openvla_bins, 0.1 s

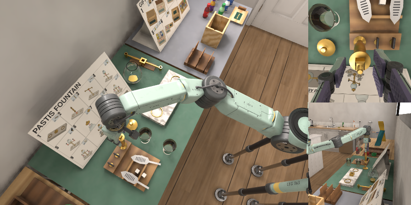R -132 127 794, -5 43 90, -48 78 -40, 42. Base. Camera 961, 4 -44 -90

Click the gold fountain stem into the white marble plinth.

128 128 128 128 128 128 4 128 128 128
